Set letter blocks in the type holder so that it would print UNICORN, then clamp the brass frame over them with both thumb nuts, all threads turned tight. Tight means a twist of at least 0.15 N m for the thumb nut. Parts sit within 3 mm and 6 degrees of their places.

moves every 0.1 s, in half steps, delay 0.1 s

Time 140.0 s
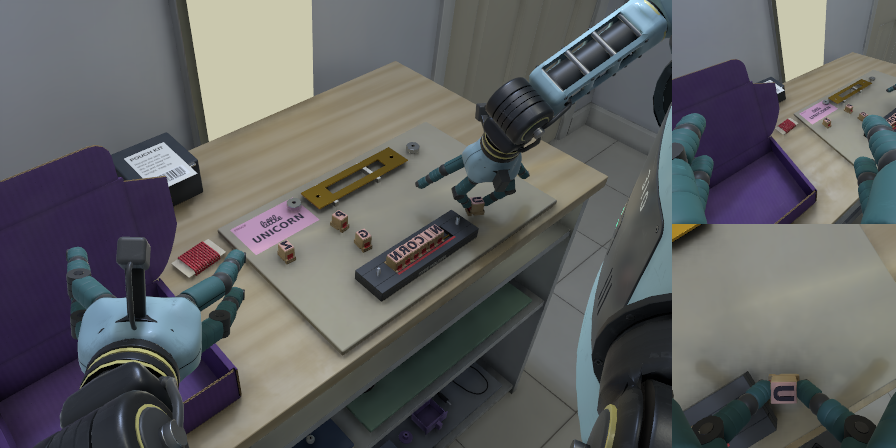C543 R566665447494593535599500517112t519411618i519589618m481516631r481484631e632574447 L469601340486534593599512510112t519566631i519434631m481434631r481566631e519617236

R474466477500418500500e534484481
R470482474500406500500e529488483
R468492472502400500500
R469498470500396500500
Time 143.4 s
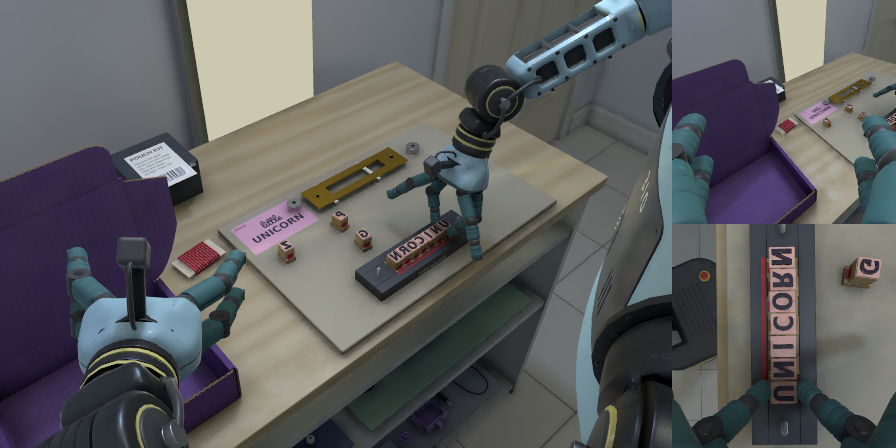C543 R548667427473593477436500577112t519411618i519589618m481516631r481484631e628577448 L469601340486534593599512510112t519566631i519434631m481434631r481566631e519617236

hold
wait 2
Rm500508500r500492500
Rm500507499r500493499
hold
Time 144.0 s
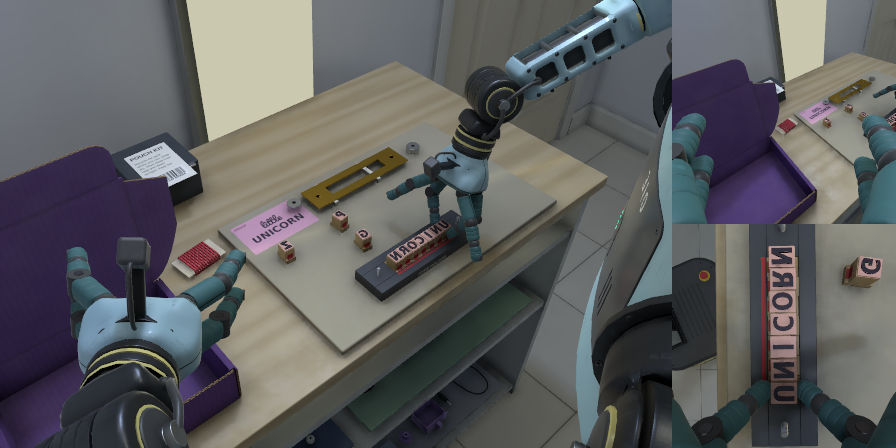C543 R548667427473593477436500577112t519411618i519589618m481520631r481480631e628577448 L469601340486534593599512510112t519566631i519434631m481434631r481566631e519617236

Rm500506500r500495500
Rm500502501r500499501
Rm500500501
hold
Rr500501500
hold
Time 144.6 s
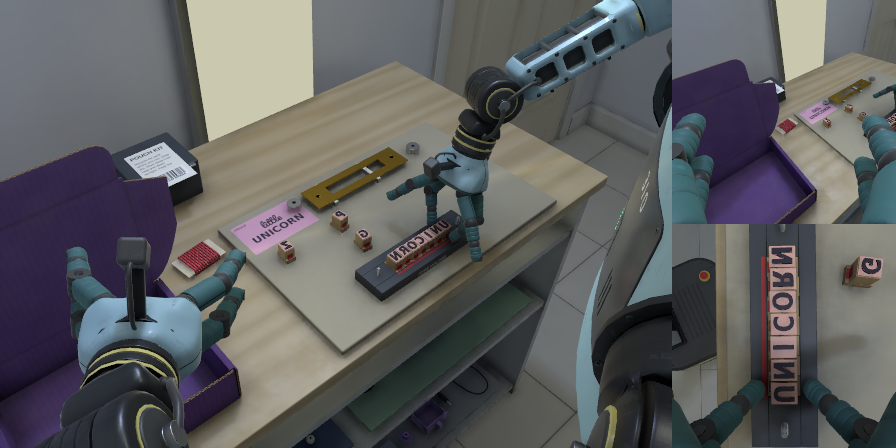C543 R548667427473593477436500577112t519411618i519589618m481523631r481477631e628577448 L469601340486534593599512510112t519566631i519434631m481434631r481566631e519617236

hold
R502490500500502500500t500528513i500465513m500517500r500483500
R500480500500504500500t500535513
R495474507500518498500
R489472514503536496500t500517502i500483502
R483480526503562492500t500513501i500486501
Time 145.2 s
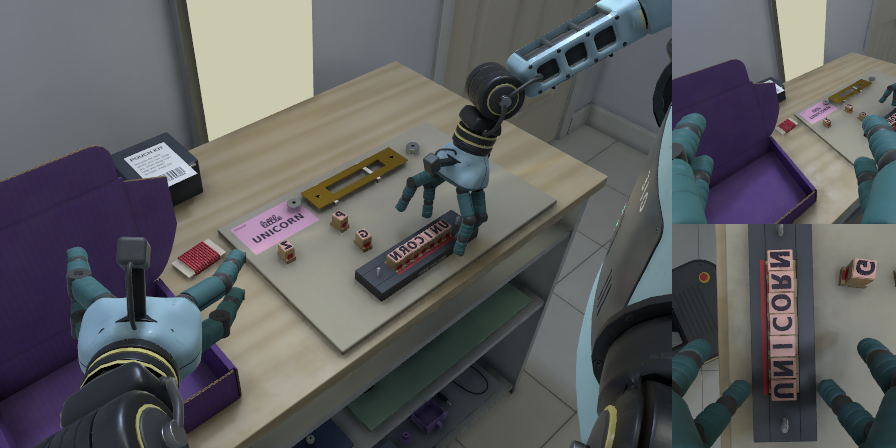C543 R547665427472594478440501580097t519444631i519557631m481538631r481462631e629576448 L469601340486534593599512510112t519566631i519434631m481434631r481566631e519617236

R478488535506582491500t500513500i500487500
R470494542504596490500t500504500i500498500m500499500r500501500
R468496545504602490500t500506500i500490500m500489499r500511499
R468498545502604488500t500504500i500495500m500501500r500499500
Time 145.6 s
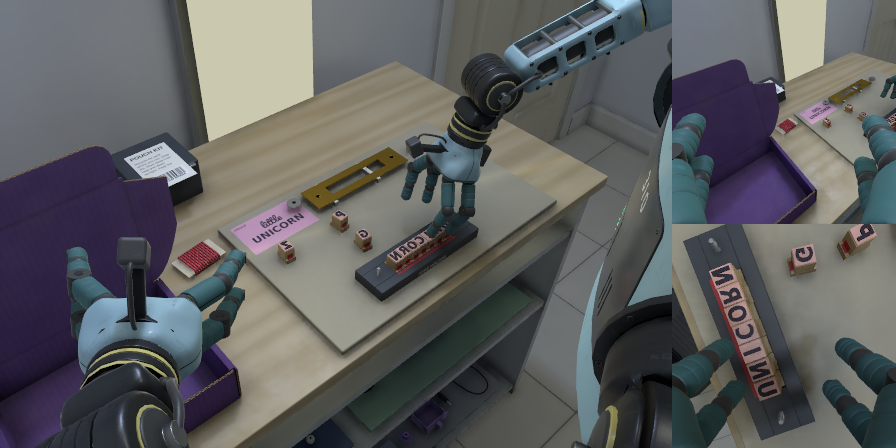C543 R544663432471595491472501596074t519456631i519546631m481539631r481461631e628576448 L469601340486534593599512510112t519566631i519434631m481434631r481566631e519617236

R467498547500604488500
R465498547498606487500i500498500e445524515
R465498547498606489500r500497500e439520514
R465498547498606489500
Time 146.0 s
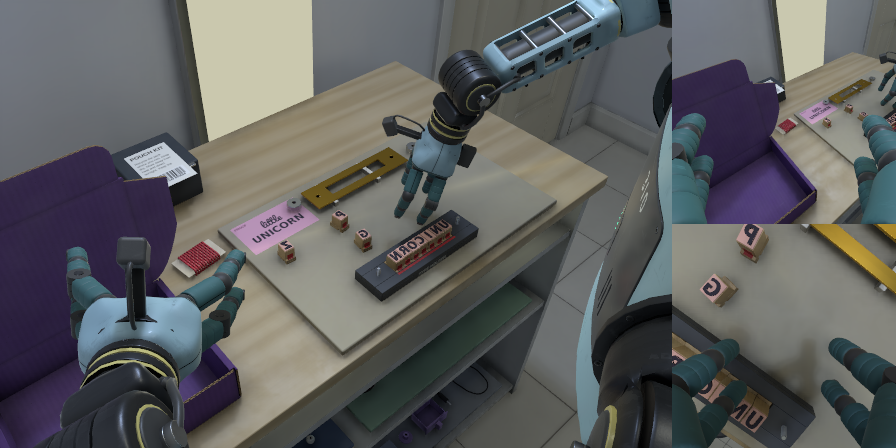C543 R539663440477597506529501596065t519459631i519541631m481539631r481461631e621580450 L469601340486534593599512510112t519566631i519434631m481434631r481566631e519617236

R467498547495604491500
R467498549493604491500
R467498549491604492500
R467498549491606494500
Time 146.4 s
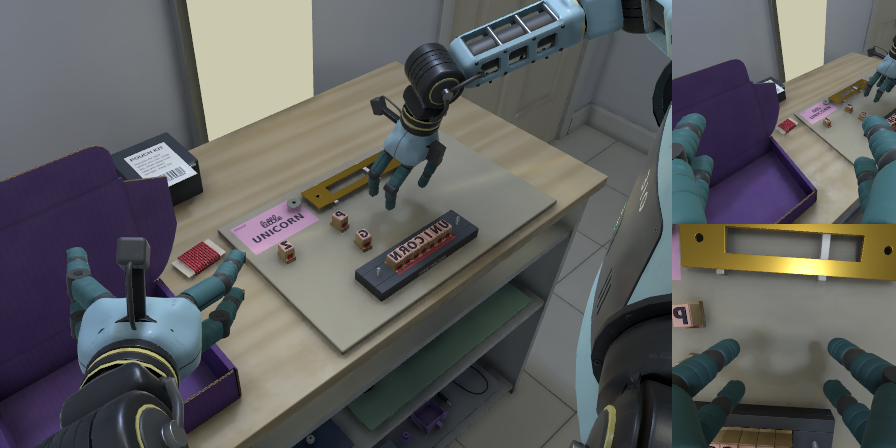C543 R533663449490599513581500559065t519460631i519540631m481540631r481460631e609584452 L469601340486534593599512510112t519566631i519434631m481434631r481566631e519617236

R467498549490606496500
R467498549490606498500
R467498549490604500500
R469498549489604502500
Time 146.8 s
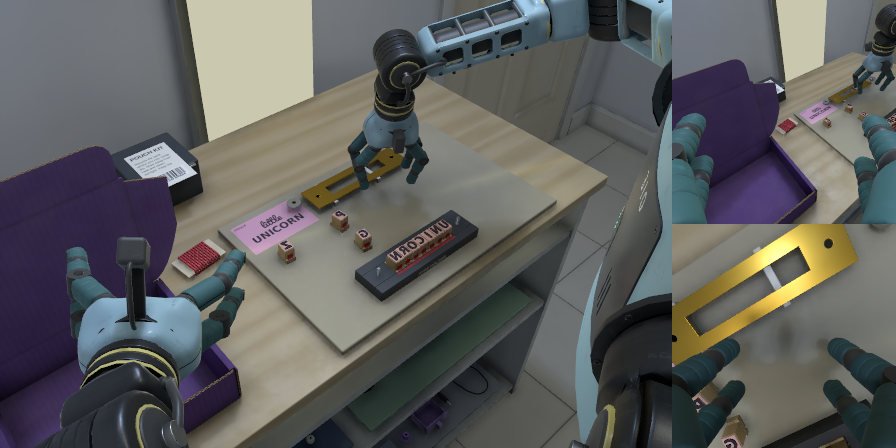C543 R528663456499599511599500511065t519460631i519540631m481540631r481460631e603587452 L469601340486534593599512510112t519566631i519434631m481434631r481566631e519617236

R469498549489604504500
R471500550489602504500
R471506548491596507500
R477518539493580505500
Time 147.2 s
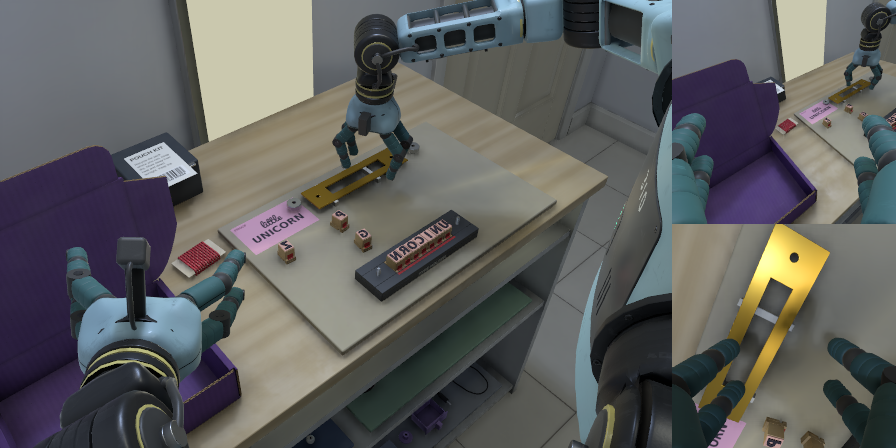C543 R523663464502600504589500455065t519460631i519540631m481540631r481460631e596589451 L469601340486534593599512510112t519566631i519434631m481434631r481566631e519617236

R483528528497560506500
R491530517499536504500
R497526508
R500516502
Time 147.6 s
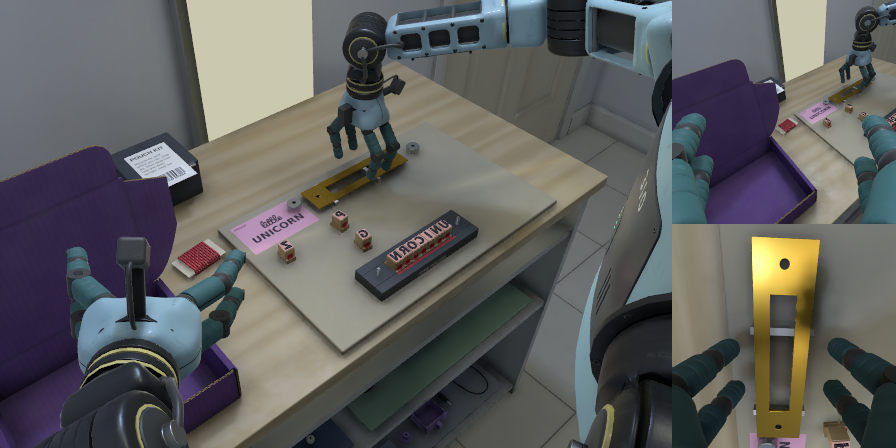C543 R520666470500600500566499425065t519460631i519540631m481540631r481460631e591592450 L469601340486534593599512510112t519566631i519434631m481434631r481566631e519617236

R502508498500502500500
R502502498
hold
hold
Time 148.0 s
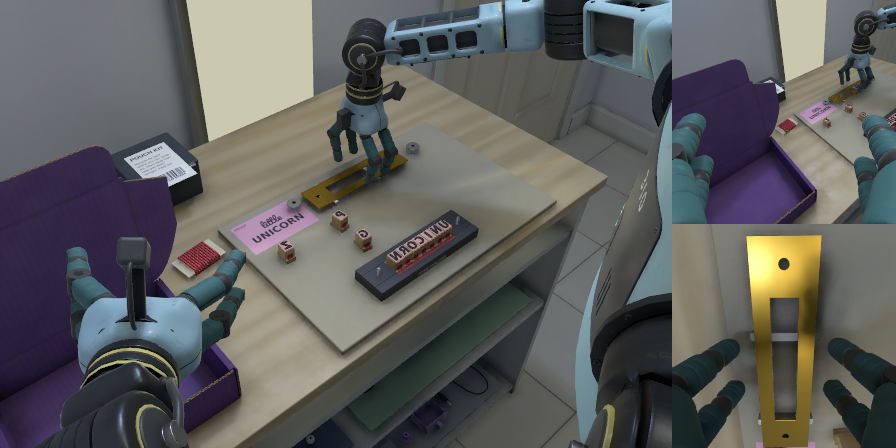C543 R519669470500600500564499423065t519460631i519540631m481540631r481460631e590593449 L469601340486534593599512510112t519566631i519434631m481434631r481566631e519617236

hold
R499500496
R495502493502500500500
R492506490
R492508490
R492508490
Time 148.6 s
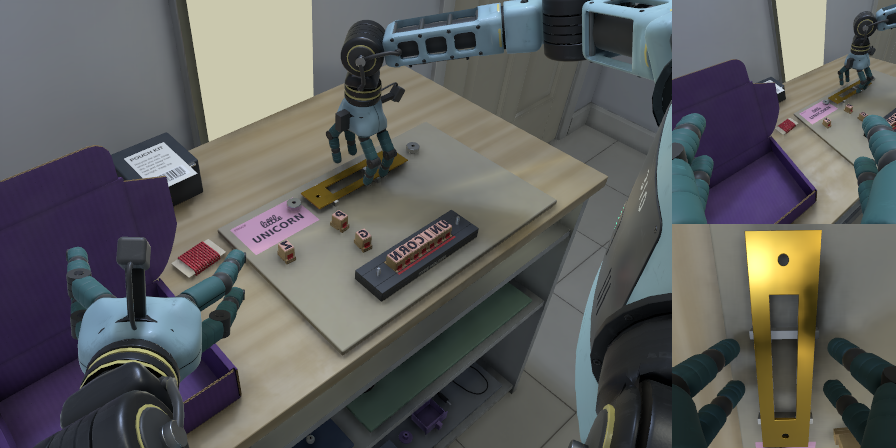C543 R519669469500600500564500423065t519460631i519540631m481540631r481460631e590593449 L469601340486534593599512510112t519566631i519434631m481434631r481566631e519617236

R493508491
R495510491
R495512493
R497512495
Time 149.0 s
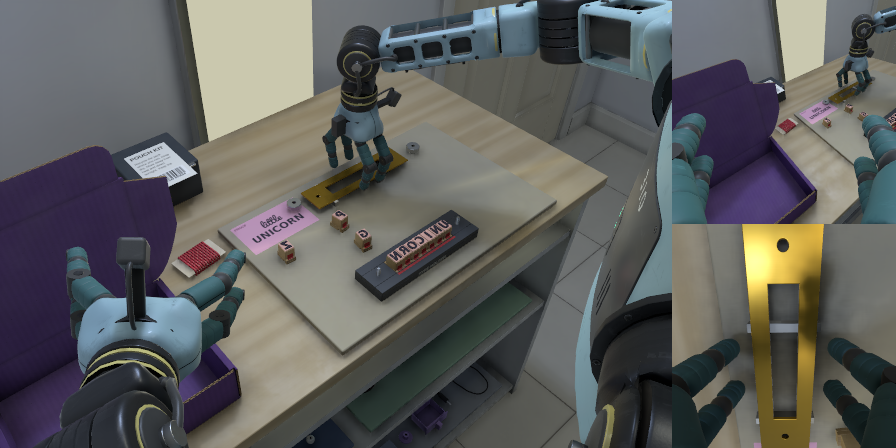C543 R517671468500600500564500423065t519460631i519540631m481540631r481460631e588594449 L469601340486534593599512510112t519566631i519434631m481434631r481566631e519617236

R498512498500500502500
R500512498
R502512498
R502510498
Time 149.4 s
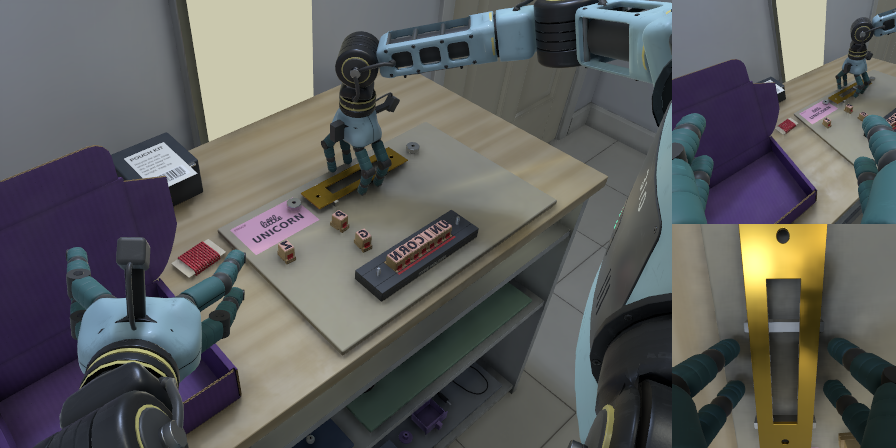C543 R517673468500600500564500423065t519460631i519540631m481540631r481460631e587595448 L469601340486534593599512510112t519566631i519434631m481434631r481566631e519617236

R502508498
R500506498
R500506498
R500506498
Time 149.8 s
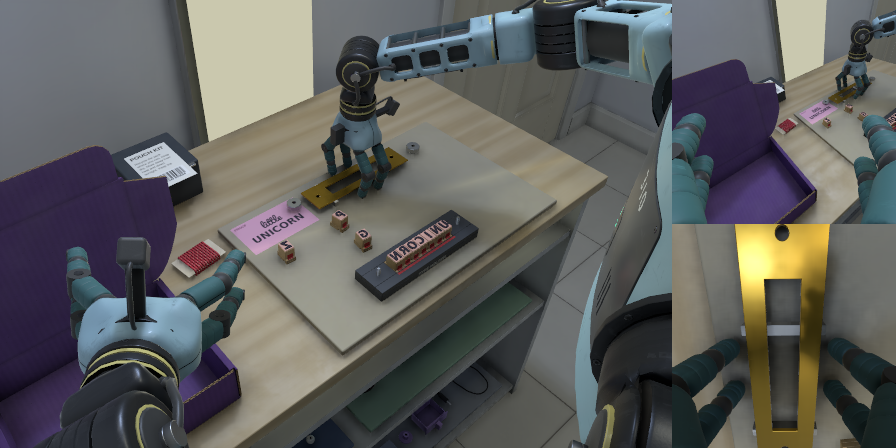C543 R517675468500600500564500423065t519460631i519540631m481540631r481460631e587595448 L469601340486534593599512510112t519566631i519434631m481434631r481566631e519617236

R502498498
hold
hold
hold
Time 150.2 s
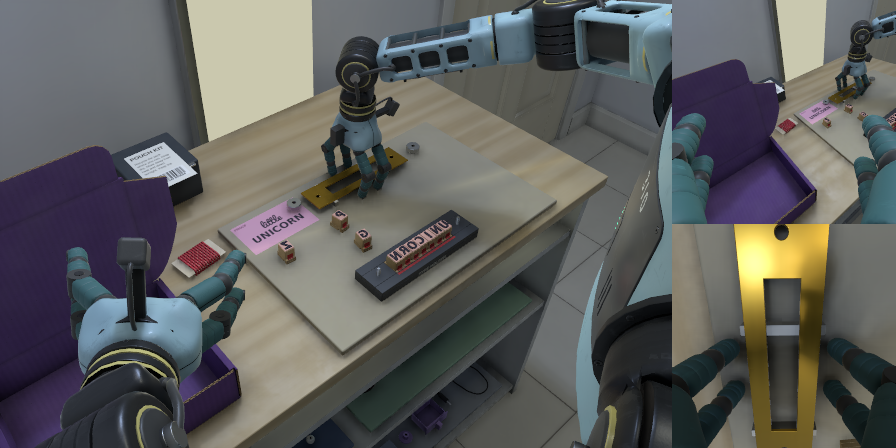C543 R517675467500600500564500423064t519460631i519540631m481540631r481460631e587596448 L469601340486534593599512510112t519566631i519434631m481434631r481566631e519617236

hold
hold
R500496500t500504500i500496500m500496500r500504500
R500492500t500505500i500495500m500495500r500505500
Rt500505500i500495500m500495500r500505500
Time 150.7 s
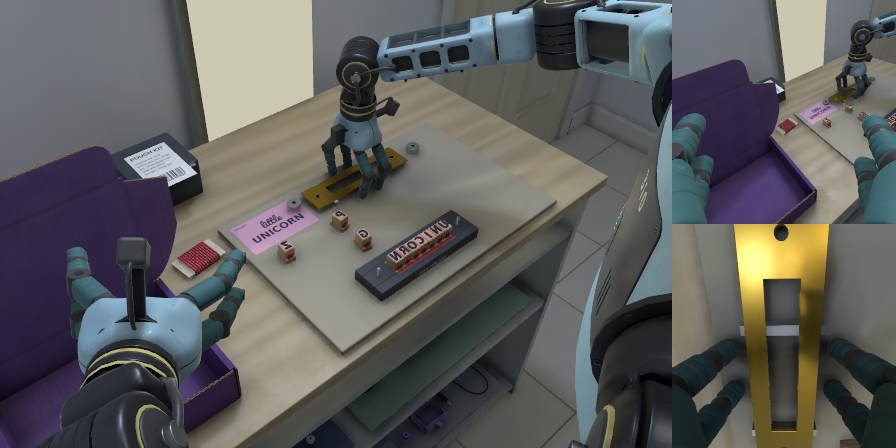C543 R517674468500600500564500423063t519460631i519540631m481540631r481460631e587595448 L469601340486534593599512510112t519566631i519434631m481434631r481566631e519617236

Rt500505500i500495500m500495500r500505500
Rt500505500i500495500m500495500r500505500
Rt500505500i500495500m500495500r500505500
Rt500505500i500495500m500495500r500505500
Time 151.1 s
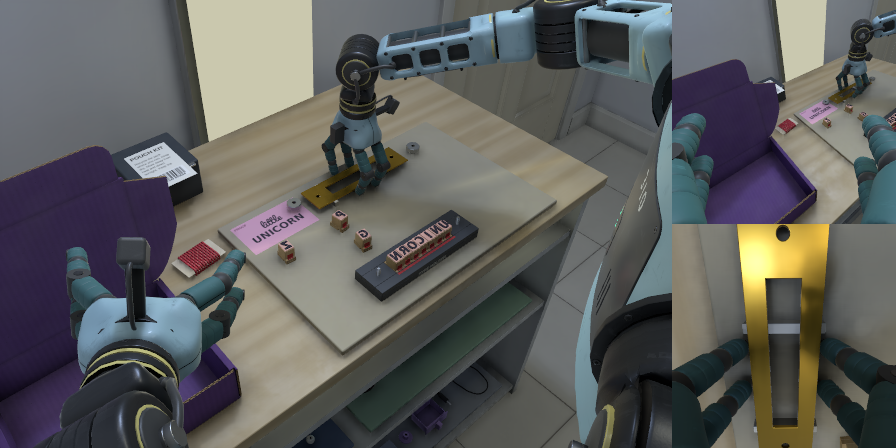C543 R517674468500600500564500423050t519467631i519533631m481533631r481467631e587595448 L469601340486534593599512510112t519566631i519434631m481434631r481566631e519617236

Rt500503499
Rt500508498i500486497m500487497r500513497
Rt500514496i500477494m500478494r500522494
Rt500516496i500475493m500475493r500524493
Rr500523494
R502492498
R502482498
R505466493t500514497
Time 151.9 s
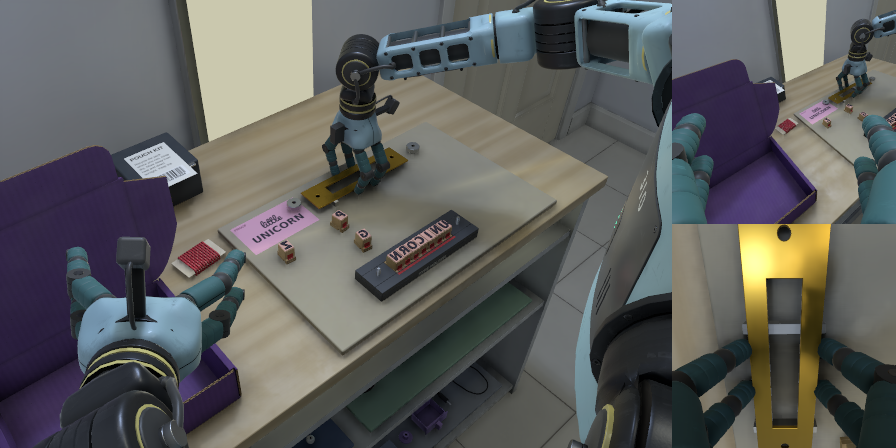C543 R517674468500600500564500423046t519469630i519532631m481532631r481469631e587595448 L469601340486534593599512510112t519566631i519434631m481434631r481566631e519617236

R509448481
R521440459
R535444429
R547460405
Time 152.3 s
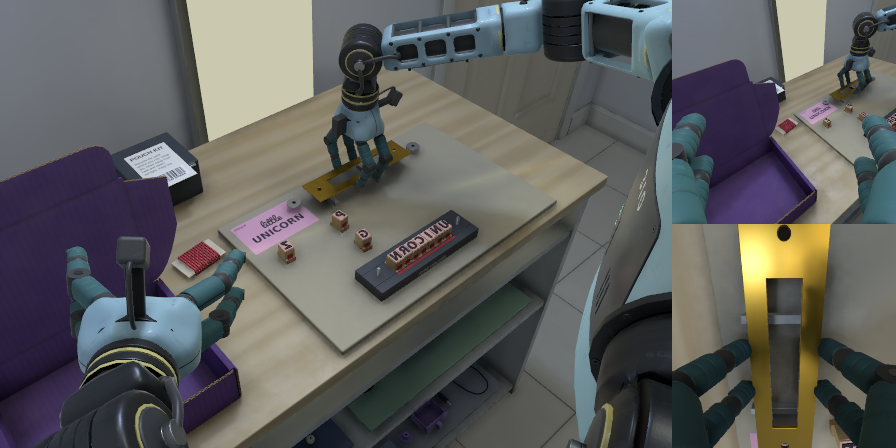C543 R518667465499600500564501423046t519469630i519532631m481532631r481469631e591593449 L469601340486534593599512510112t519566631i519434631m481434631r481566631e519617236

R556478386
R560490378
R562496375498500498500
R563498373
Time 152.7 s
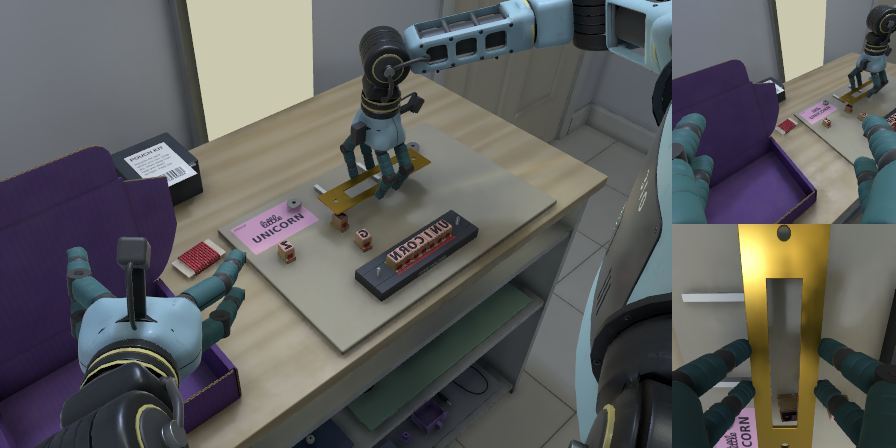C543 R525663450499600501564501423046t519469630i519532631m481532631r481469631e601590451 L469601340486534593599512510112t519566631i519434631m481434631r481566631e519617236

R565498373
R559500382
R552504397
R538508423
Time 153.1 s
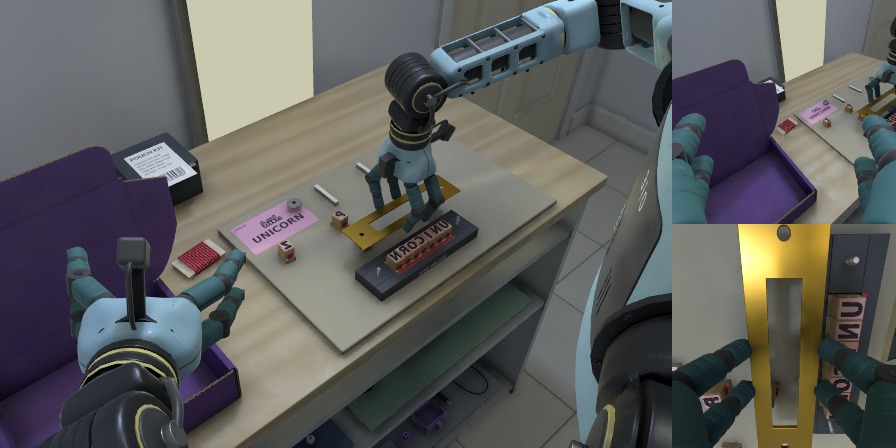C543 R535663430500600501564501423046t519469630i519532631m481532631r481469631e606589451 L469601340486534593599512510112t519566631i519434631m481434631r481566631e519617236

R524512453
R512510476
hold
hold
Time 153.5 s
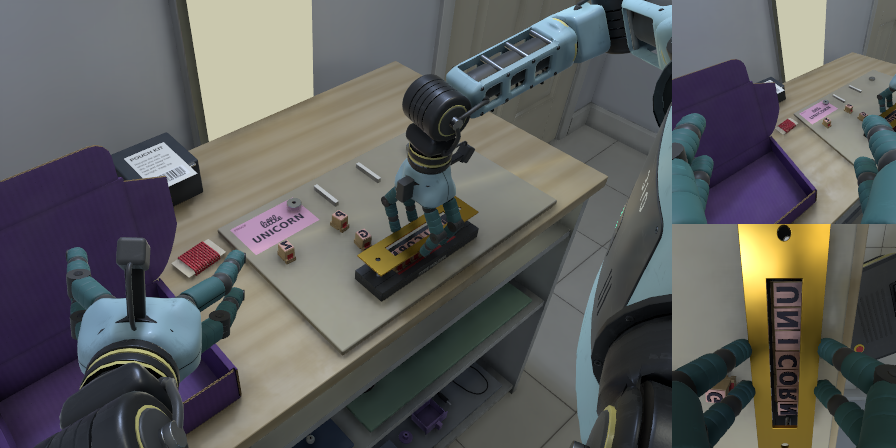C543 R540664421500600501564501423046t519469630i519532631m481532631r481469631e607590451 L469601340486534593599512510112t519566631i519434631m481434631r481566631e519617236

hold
hold
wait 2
R502498500500498502500
R502500500
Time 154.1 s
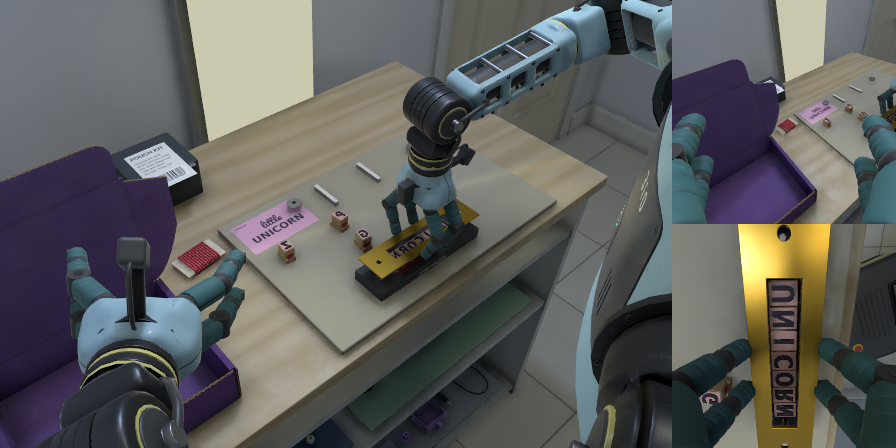C543 R540665420500600500564500423046t519469630i519532631m481532631r481469631e607591451 L469601340486534593599512510112t519566631i519434631m481434631r481566631e519617236

R502502500
R502504498
R502508498
R502510498
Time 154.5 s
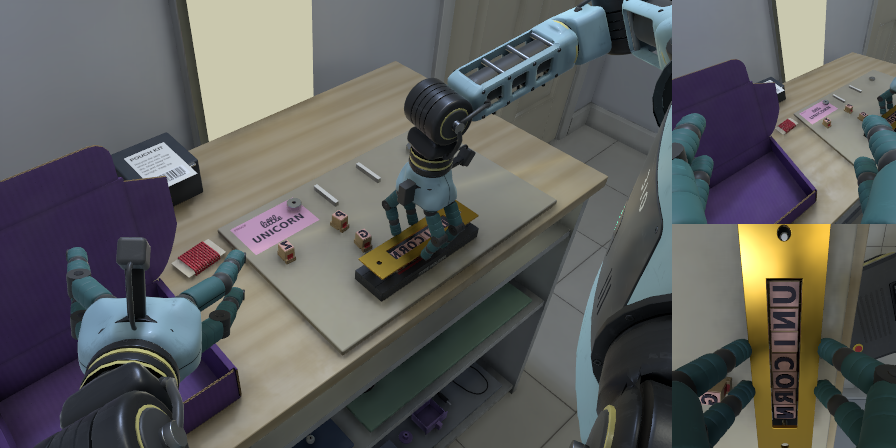C543 R540665420499600500565500424046t519469630i519532631m481532631r481469631e608590451 L469601340486534593599512510112t519566631i519434631m481434631r481566631e519617236

R500512500
R500512500
R500512500
R502510498
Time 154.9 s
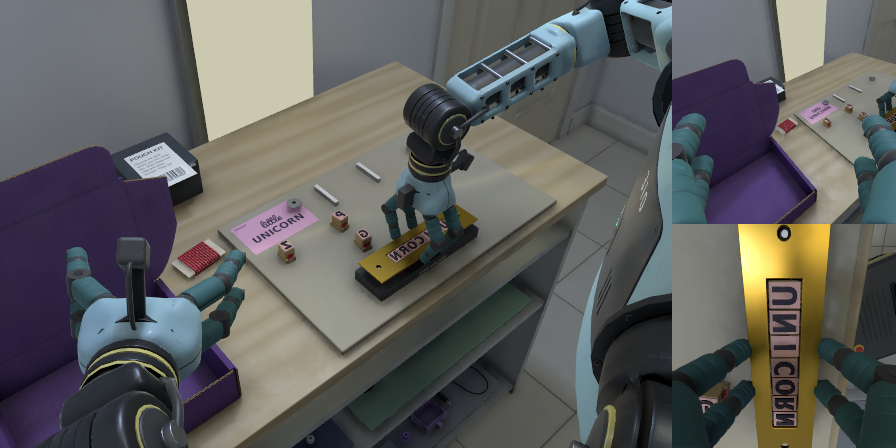C543 R540668420499600500565500424046t519469630i519532631m481532631r481469631e607591451 L469601340486534593599512510112t519566631i519434631m481434631r481566631e519617236

R502508498
R502508498
R502506498
R502506498
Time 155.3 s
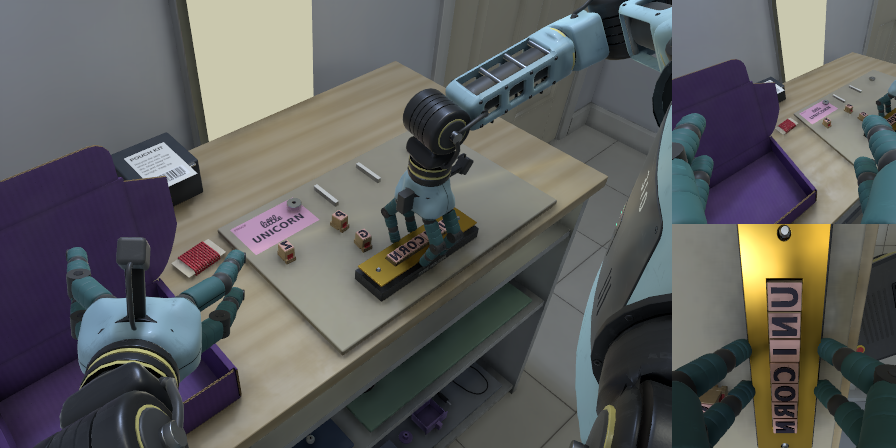C543 R540669420499600500565500424046t519469630i519532631m481532631r481469631e607592450 L469601340486534593599512510112t519566631i519434631m481434631r481566631e519617236

hold
hold
R500500500
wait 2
Rt500506499i500485497m500486497r500514497
Rt500484500i500509500m500508500r500492500
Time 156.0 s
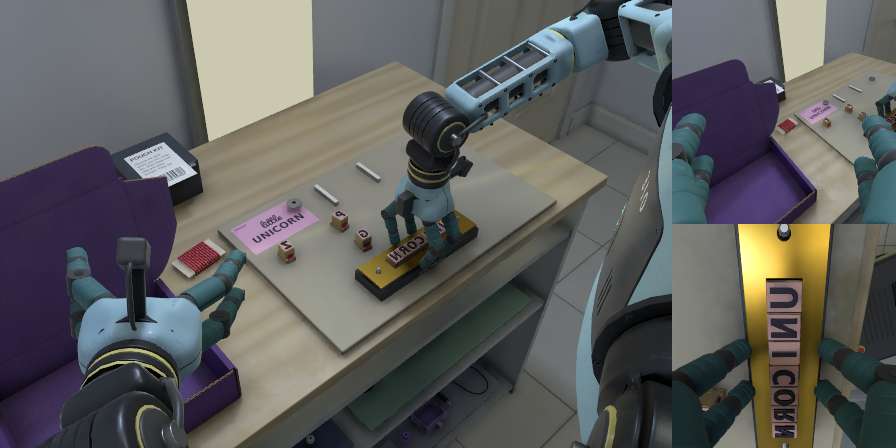C543 R540670420499600500565500424046t519469630i519532631m481532631r481469631e607592450 L469601340486534593599512510112t519566631i519434631m481434631r481566631e519617236

Rt500486501m500509500r500491500
Rt500484500i500509500m500509500r500491500
R502500498t500484498i500509500m500505500r500495500
Rt500484497i500509499m500499500r500499500
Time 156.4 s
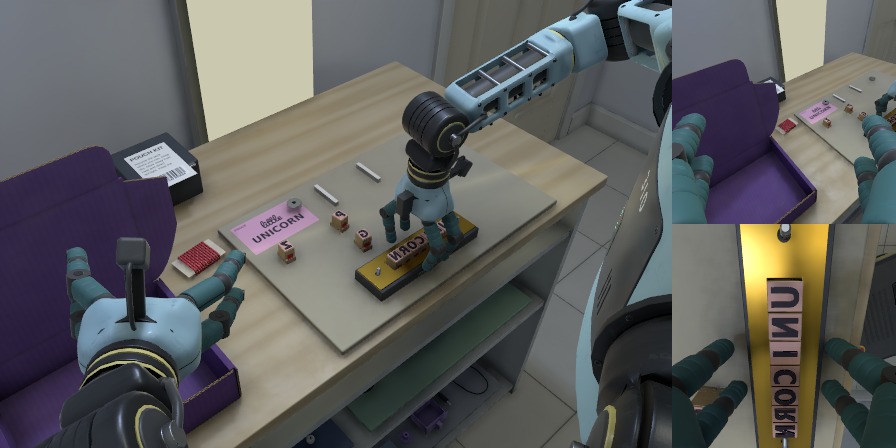C543 R540670420499600500565500424070t519454631i519540631m481539631r481461631e607592450 L469601340486534593599512510112t519566631i519434631m481434631r481566631e519617236

Rt500484496i500509499r500502500
Rt500486496i500509499
Rt500489497i500509499m500498500r500502500
Rt500492498i500509498
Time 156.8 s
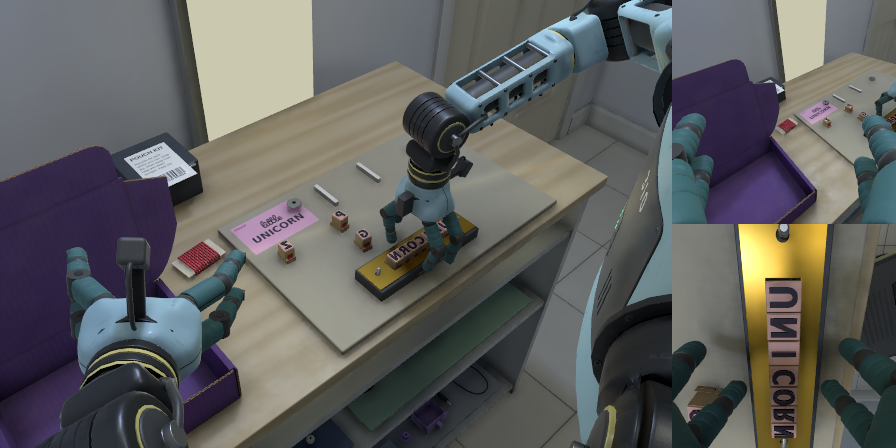C543 R540670420499600500565500424102t519433626i519551630m481538631r481462631e607592450 L469601340486534593599512510112t519566631i519434631m481434631r481566631e519617236

Rt500493498i500509498
Rt500494498i500509498
Rt500494498i500509497
Rt500495498i500508497
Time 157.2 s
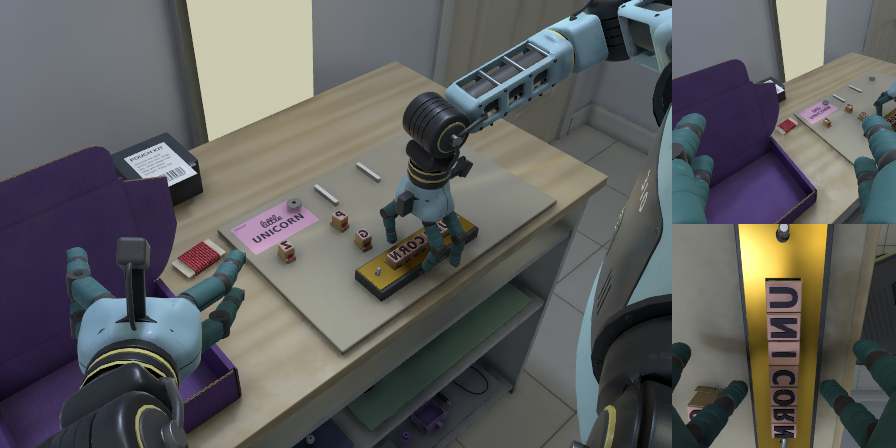C543 R540670420499600500565500424112t519425624i519560628m481537631r481462631e607592450 L469601340486534593599512510112t519566631i519434631m481434631r481566631e519617236

R502494500t500495498i500507498
R502484500t500495498i500504499
R502472513500496500500t500496498i500503499
R505458531500488500500t500496498i500503500
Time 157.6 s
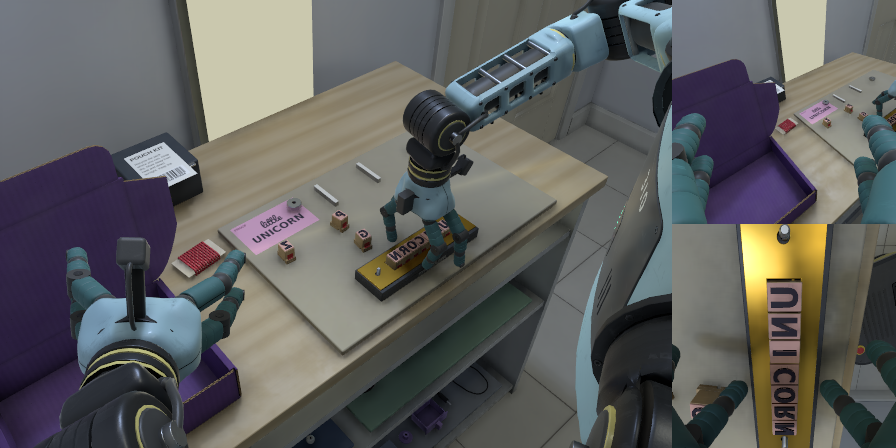C543 R540668421499600500565501424112t519418621i519567626m481537631r481462631e607592451 L469601340486534593599512510112t519566631i519434631m481434631r481566631e519617236

R507458566500478500500t500496498
R509468603500464500500t500496498i500502500
R511482634500454500500t500496498i500503499
R512492652500448500500t500496497i500503499
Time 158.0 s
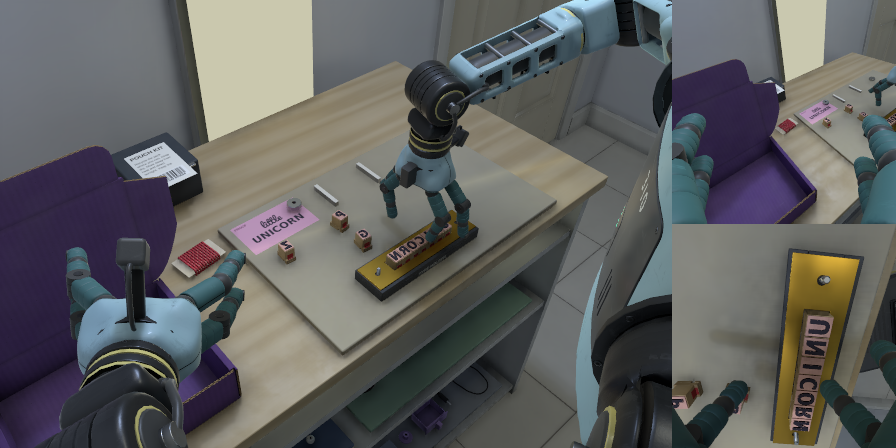C543 R541663431499600500574500433112t519414619i519570626m481537631r481462631e611588451 L469601340486534593599512510112t519566631i519434631m481434631r481566631e519617236

R513496661500446500500t500496497i500503499
R512498663500444500500t500496497i500503499
R512498663502444500500
R511498660502442500500t500498499i500503499
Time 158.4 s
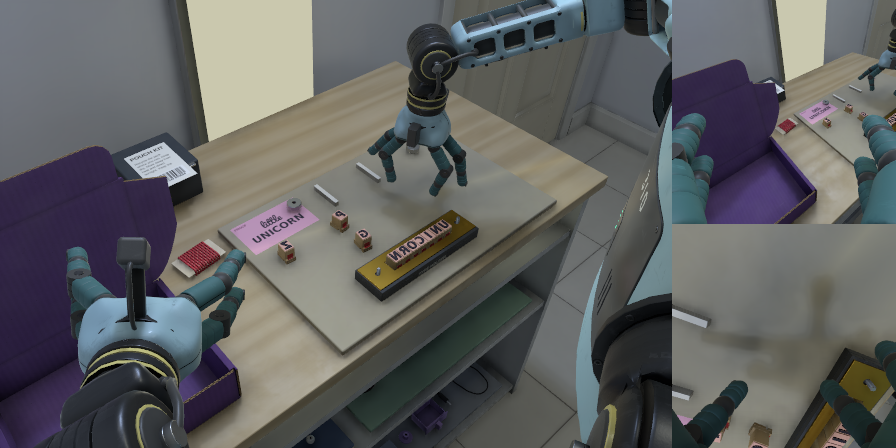C543 R542663460500600499592499461112t519409615i519573625m481537631r481462631e615584451 L469601340486534593599512510112t519566631i519434631m481434631r481566631e519617236

R511500658502442500500e471502503
R511500658504444501500
R512504644504448501500i500502499
R510510619504458501500
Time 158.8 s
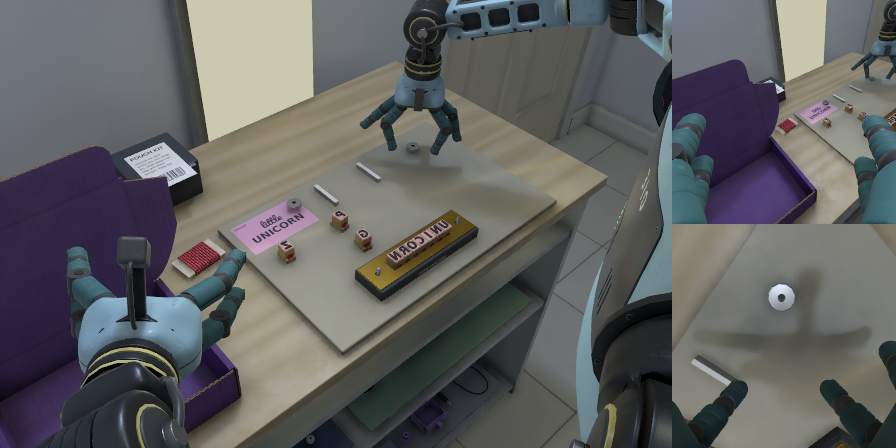C543 R544663485500600499600500491112t519408615i519575624m481537631r481462631e609585452 L469601340486534593599512510112t519566631i519434631m481434631r481566631e519617236

R508516583502468500500i500502500
R504520547
R502516521i500502500
R501510506i500503499
